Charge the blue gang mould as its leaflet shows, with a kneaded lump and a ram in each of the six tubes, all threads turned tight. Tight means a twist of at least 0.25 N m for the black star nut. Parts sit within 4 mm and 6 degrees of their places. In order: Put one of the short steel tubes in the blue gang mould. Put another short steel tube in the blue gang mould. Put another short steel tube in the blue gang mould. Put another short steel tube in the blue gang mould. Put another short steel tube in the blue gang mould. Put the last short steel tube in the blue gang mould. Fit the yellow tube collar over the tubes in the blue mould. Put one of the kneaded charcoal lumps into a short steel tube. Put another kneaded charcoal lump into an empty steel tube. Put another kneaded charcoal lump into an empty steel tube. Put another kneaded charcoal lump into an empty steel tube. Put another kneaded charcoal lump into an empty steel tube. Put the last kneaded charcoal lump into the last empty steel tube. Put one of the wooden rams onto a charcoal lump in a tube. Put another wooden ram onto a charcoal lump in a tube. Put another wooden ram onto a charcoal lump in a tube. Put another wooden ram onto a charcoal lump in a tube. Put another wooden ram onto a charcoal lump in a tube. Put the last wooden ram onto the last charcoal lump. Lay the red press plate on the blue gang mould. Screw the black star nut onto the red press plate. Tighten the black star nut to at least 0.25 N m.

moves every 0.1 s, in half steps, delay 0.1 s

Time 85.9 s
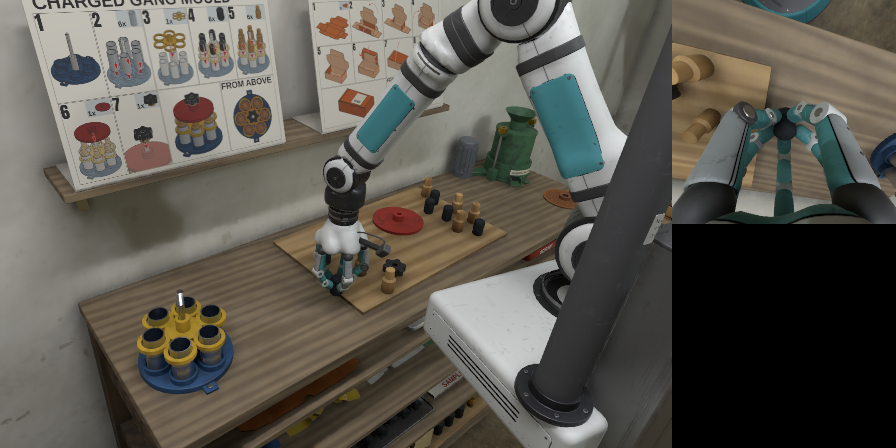C531 R508659457500600500400500500024t500481646i519493646m512517646r489516646l482494647e562515423

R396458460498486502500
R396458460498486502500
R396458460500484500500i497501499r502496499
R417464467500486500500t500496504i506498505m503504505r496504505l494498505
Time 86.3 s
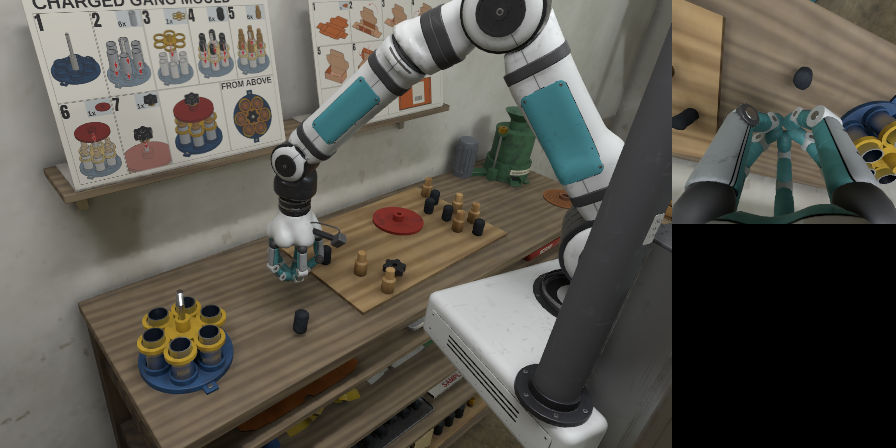C531 R482649448501600500401501488008t500487643i511496642m507509642r494509642l491497642e553519417

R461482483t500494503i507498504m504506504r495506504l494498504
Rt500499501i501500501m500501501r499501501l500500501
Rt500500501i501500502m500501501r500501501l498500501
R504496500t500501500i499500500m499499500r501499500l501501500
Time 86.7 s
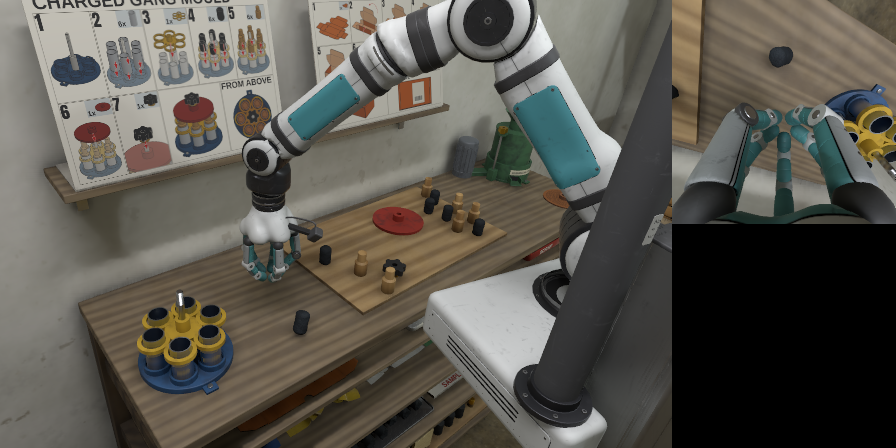C531 R477647446501600500401501485015t500484645i515495645m509513645r491512645l488496645e551520416

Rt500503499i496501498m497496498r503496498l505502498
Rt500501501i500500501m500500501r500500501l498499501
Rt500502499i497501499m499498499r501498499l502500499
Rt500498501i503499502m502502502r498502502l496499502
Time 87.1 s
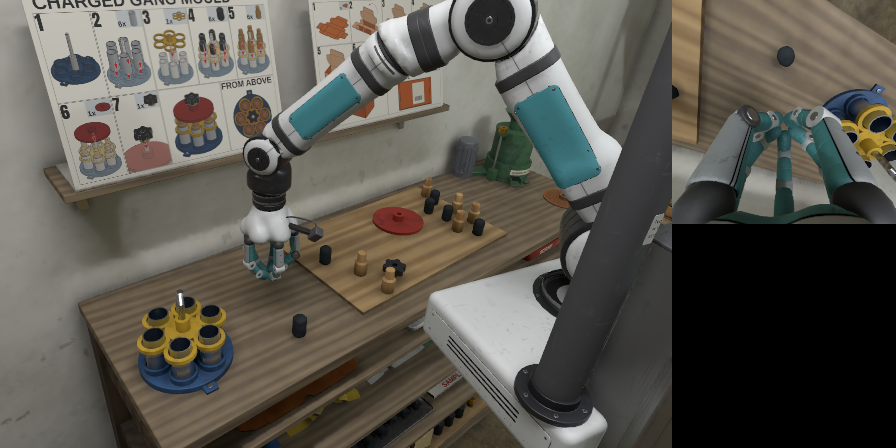C531 R477647446500600500401500485012t500485646i514495645m508511646r492511646l489496645e551520416

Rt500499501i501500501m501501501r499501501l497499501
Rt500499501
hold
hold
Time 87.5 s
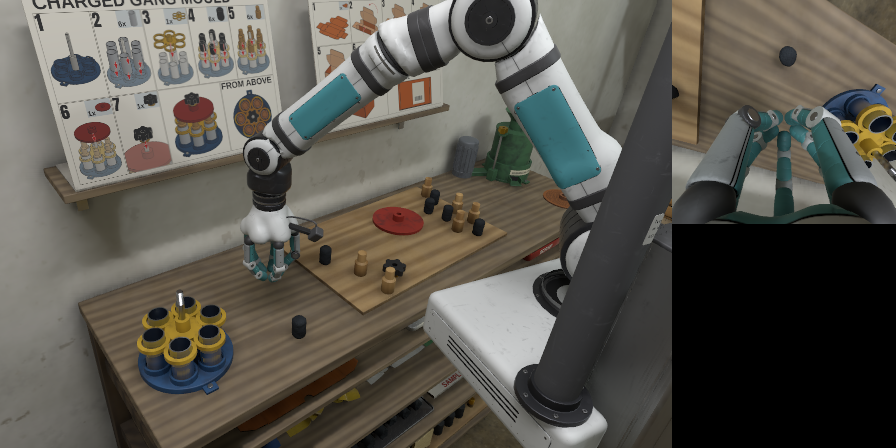C531 R477647446500600500401500485015t500484647i515495647m509512647r491512647l486495647e551520416

R512486495500498500500t500498500i502499500m501502500r498502500l498499500
R523480488500494500500t500494500i505498500m503505500r496505500l494498500
R546502474500486500500t500491500i509497500m505507500r495507500l491497500
R563536465500480500500t500489500i511497500m507509500r494509500l489497500
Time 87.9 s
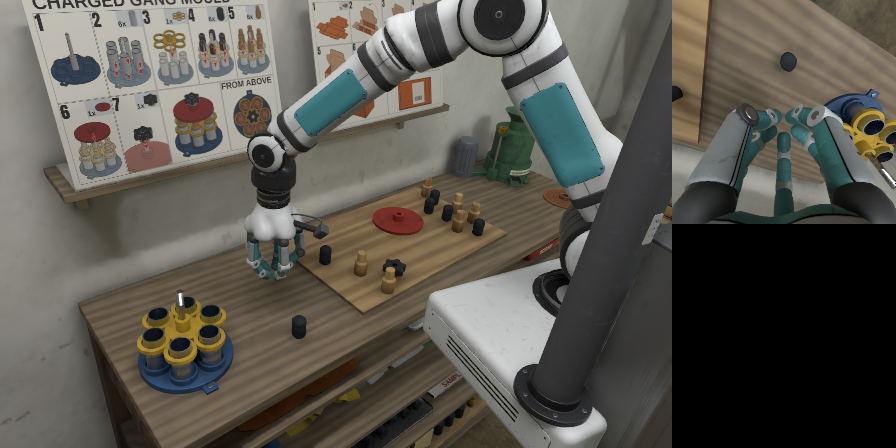C531 R482646443500600500402500480024t500479647i519494647m511516646r488516646l481494646e554517415

R563556465500482500500m506508500r495508500l491497500
R552560470500484500500t500495500m504505500r496505500
R533552481500490500500i503499500
R517540491
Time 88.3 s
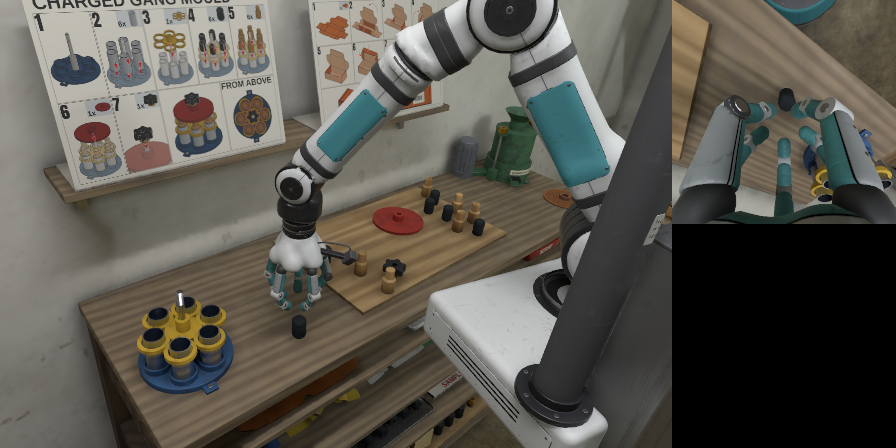C531 R492658437500600500405500469041t500471647i527491647m517523646r483523646l473491646e554517414

R508520497
R504506500
R502498500
hold
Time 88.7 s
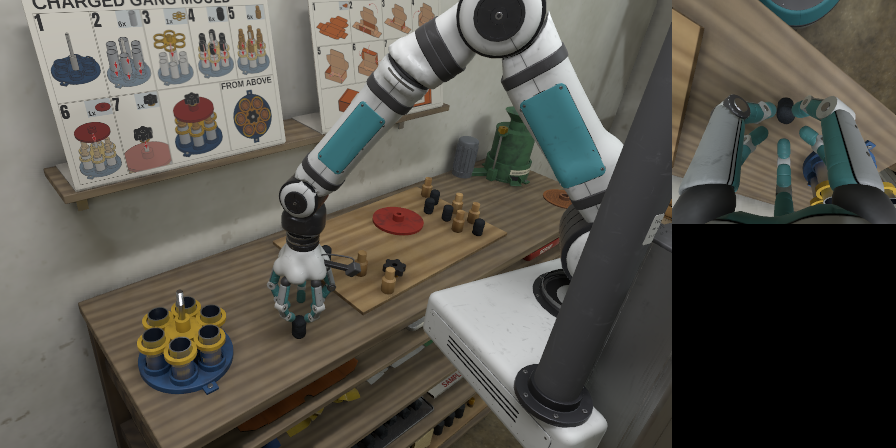C531 R493661437500600500405500469042t500471647i528491647m517523646r483523646l472491646e552518414

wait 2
R502516498
R504532496
R502536496
R502532498
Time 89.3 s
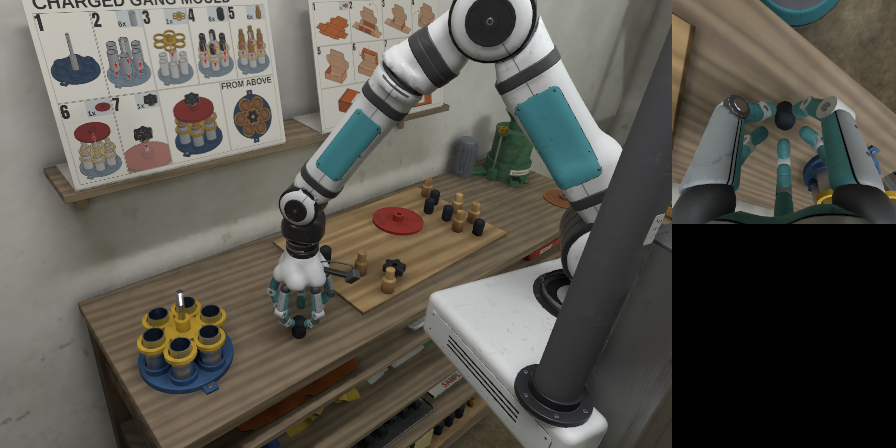C531 R493666436501600500405501469042t500471647i528491647m517523646r483523646l472491646e549521415

R502518498
hold
hold
R504498500
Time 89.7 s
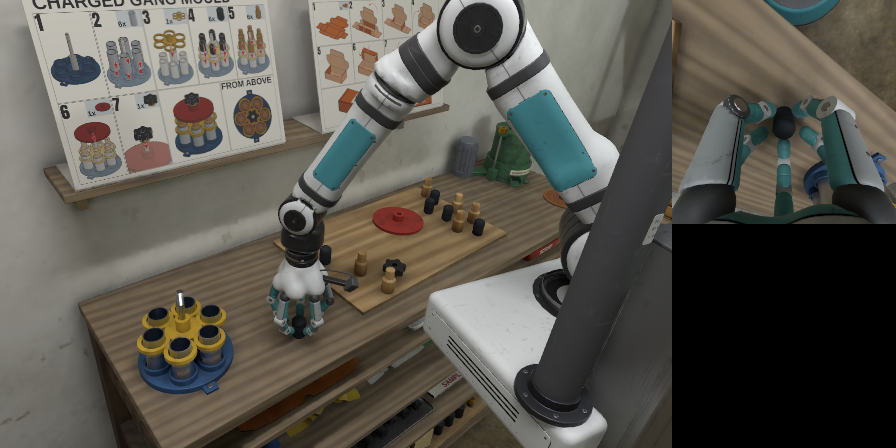C531 R493669436500600500405500469042t500471647i528491647m517523646r483523646l472491646e547523416

Rt500502500i499500500m499499500r501499500l501501500
Rt500505500i495501500m497496500r503496500l504502500
R502500500t500509500i492503500m495493500r505493500l508503500
Rt500511500i489503500m494491500r506491500l510503500
Rt500502500i496501500m498497500r502497500l504501500
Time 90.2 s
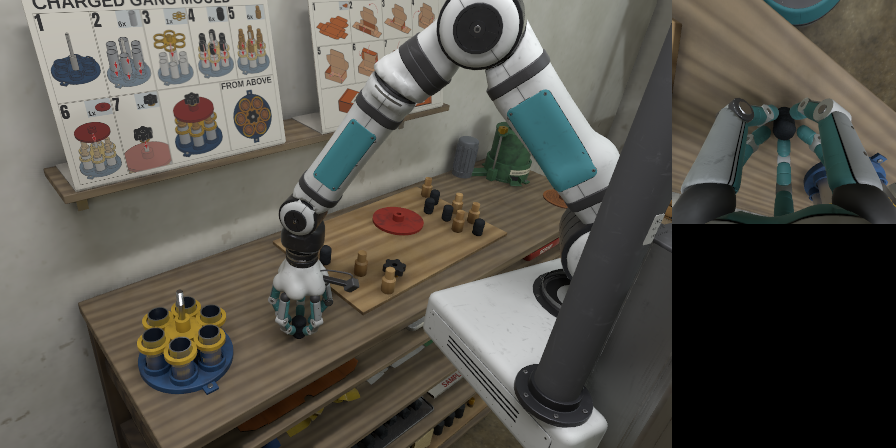C531 R493669436500600500405500469028t500479647i521493647m513518647r487518647l478493647e547523416

Rt500504498i494502497m496495497r504495497l506502497
Rt500507496i491503495m493492494r506492494l509503495
Rt500509495i490504494m492490493r507491494l511503494
R502494498l510503495
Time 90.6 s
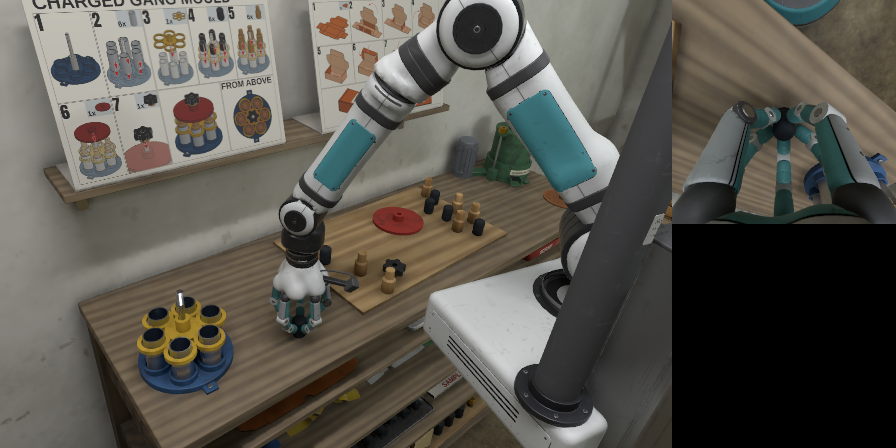C531 R493669436500600500405500469024t500480646i519494646m512516646r488516646l481494646e547523416

R498478498t500505497i495502497m496495497r504495497l506502497
R488460497
R464446497
R441436495500498500500
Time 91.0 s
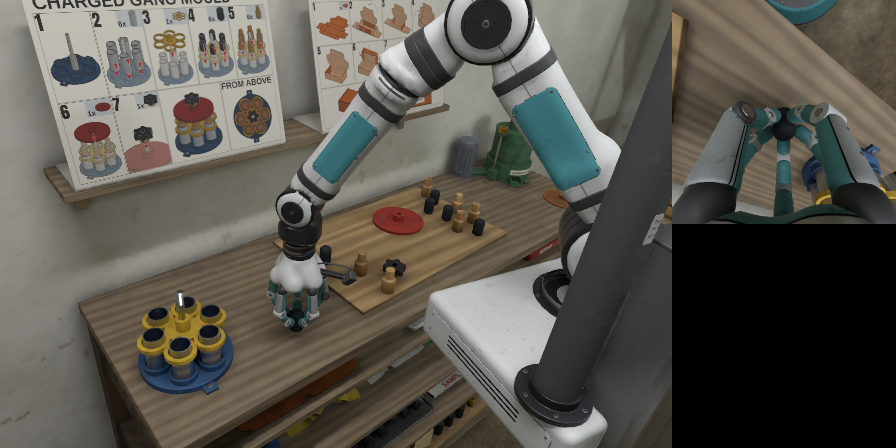C531 R489662436500600500405500469025t500480646i519494646m512517646r488516646l481494646e550520414

R419432492
R407432491
R403434492
R401436490500498502500
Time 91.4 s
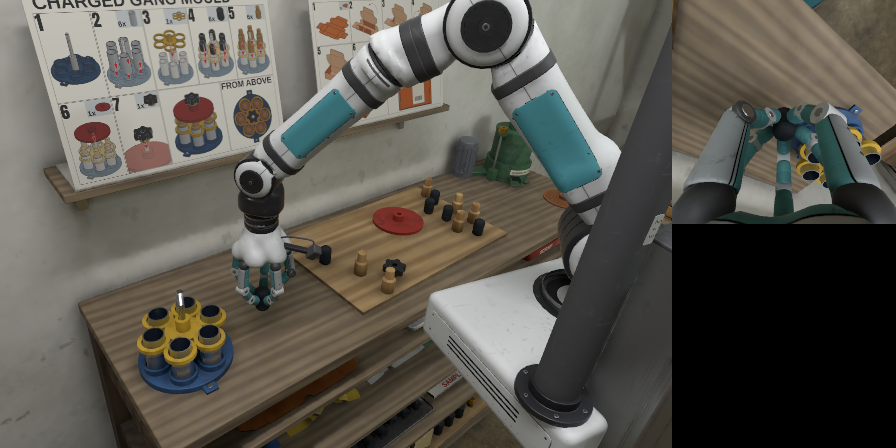C531 R469648435501600500405501468025t500480646i519494646m512517646r488516646l481494646e546522412

R397446490
R397460490
R407486491i494502497m495494496r505494496
R423506492
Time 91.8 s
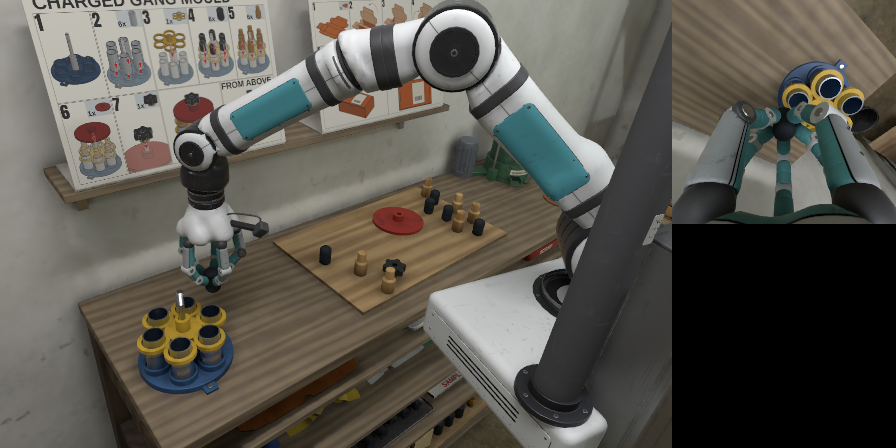C531 R449640433500600500406500467025t500480646i519494646m512517646r488516646l481494646e539529412

R449518494
R472520496
R492514499
Ri495502498r505495497l506501497
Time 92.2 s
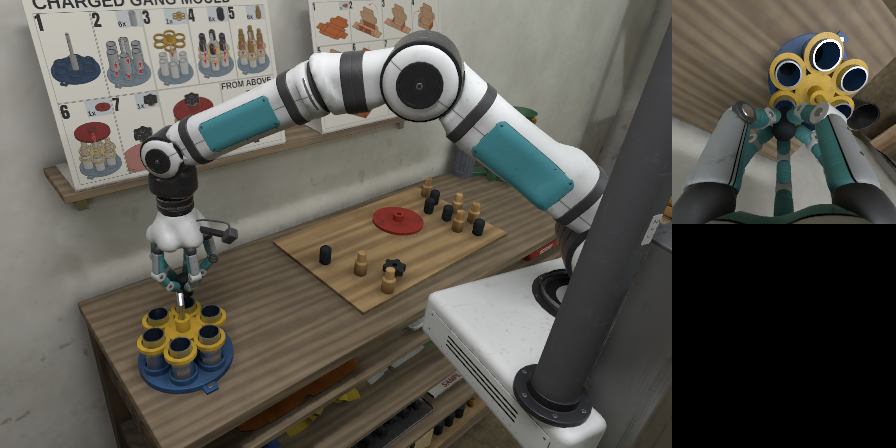C531 R439644433500600500406500467024t500480646i519494646m512516646r488516646l481494646e530540412

hold
R502496500
hold
hold
hold
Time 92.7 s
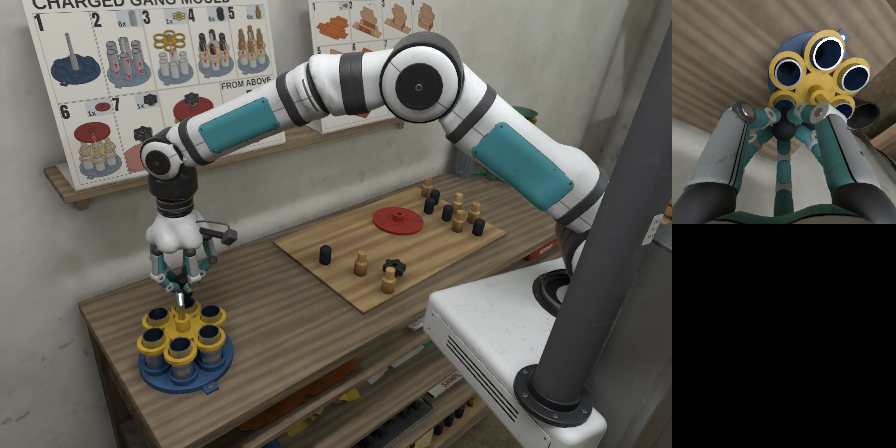C531 R439644433500600500406500467024t500480646i519494646m512516646r488516646l481494646e530540412

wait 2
R504508498
R504518498
R504520498
R502516498
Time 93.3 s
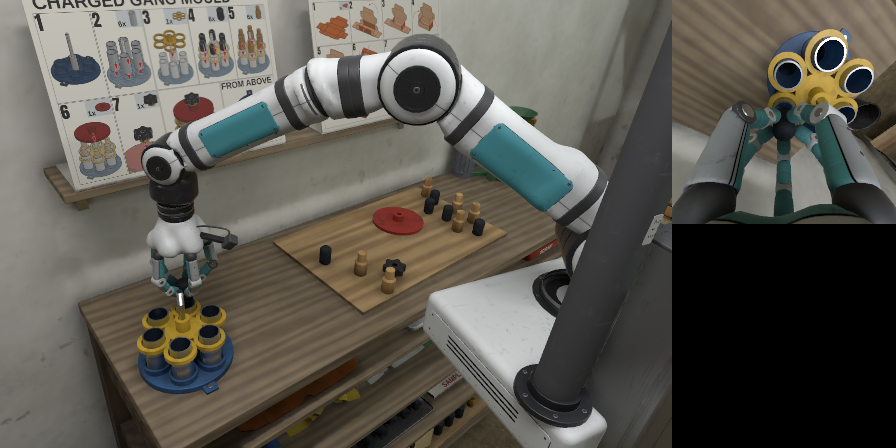C531 R439647433500600500406500467024t500480646i519494646m512516646r488516646l481494646e530540412

R502516498
R504520500
R504522500
R502518500
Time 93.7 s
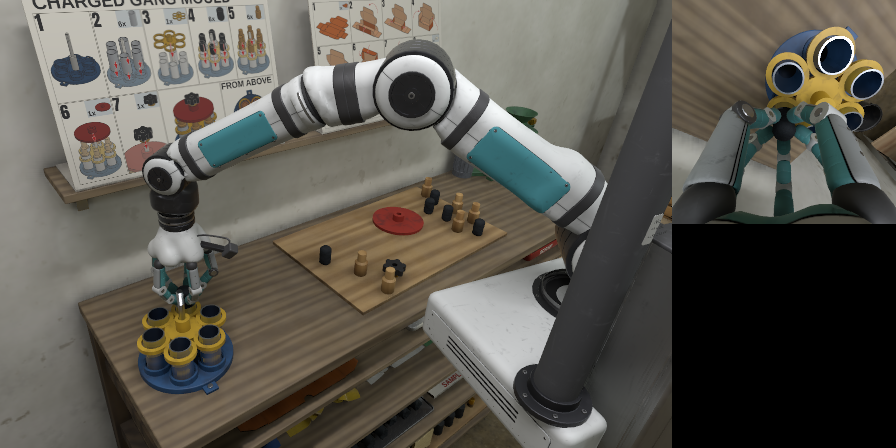C531 R439652433500600500406500467024t500480646i519494646m512516646r488516646l481494646e529542412

R502508498
hold
hold
hold
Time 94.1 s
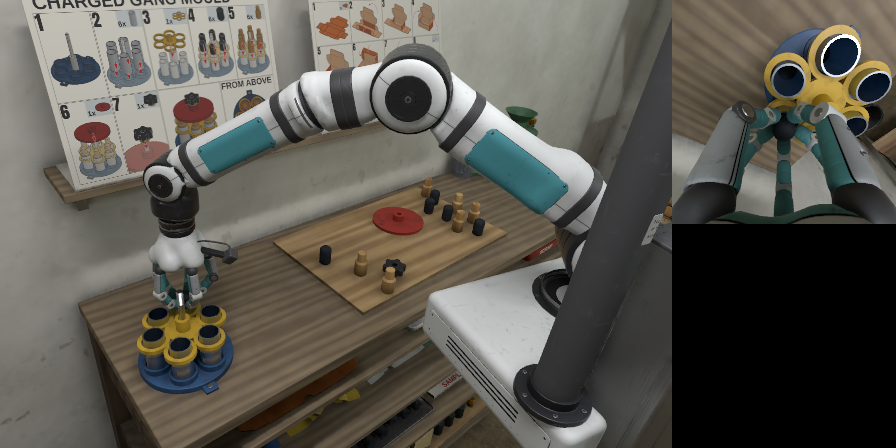C531 R439654432500600500406500467025t500480646i519493646m512516646r488516646l480494646e528544412

Rt500504498i496501498m497496498r503496498l504501498
R502498500t500501499i499500499m499498499r501499499l502500499
Rt500499500i501500500m500501500r500501500l499500500
R504498500m500501500r500501500
R504498500t500499500i501500500m500501500r500501500l499500500
R504494500t500499500i501500500m501501500r499501500
R506476504t500497500i503499500m502502500r498502500l497499500
R515456513t500494500i506498500m503505500r497505500l495498500
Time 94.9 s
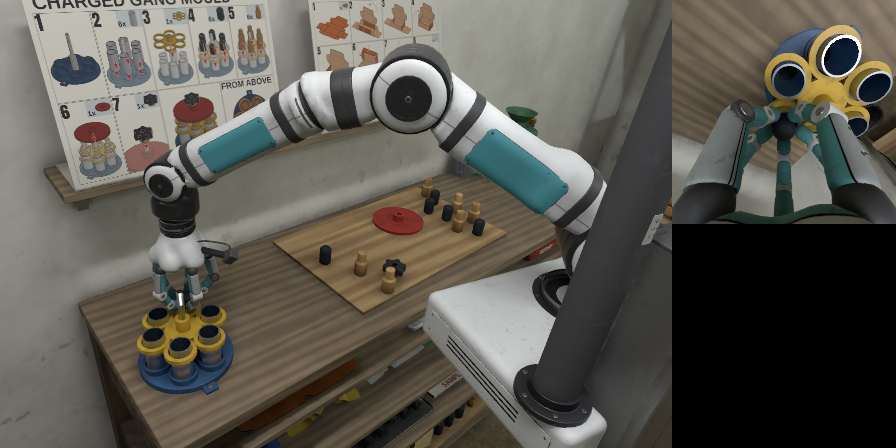C531 R439653433500600500406500467029t500478646i521493646m513518646r487518646l479493646e528543413

R541448537l495498500
R567452561t500496500m502504500r498504500l496498500
R585470579i503499501l497499501
R593492589500500498500
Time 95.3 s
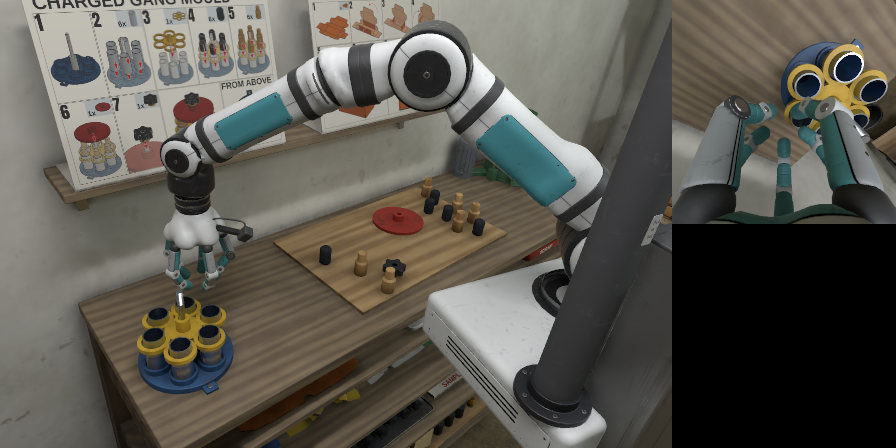C531 R449644442499600500406499467040t500472646i526491646m516523646r484523646l474491646e538532417

R596510591
R594516591
R596520591
R596520591
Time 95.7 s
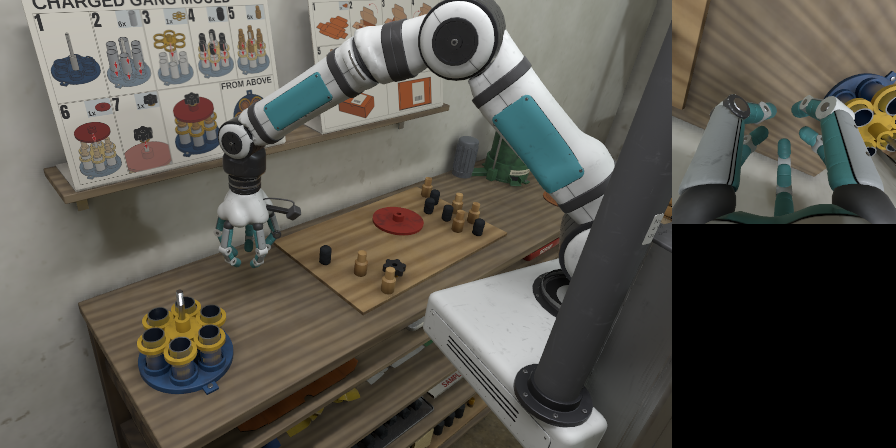C531 R469646462500600500406500467041t500472646i527491647m517523646r483523646l472491647e547526425

R596520593
R594518591
R591520587
R587520581
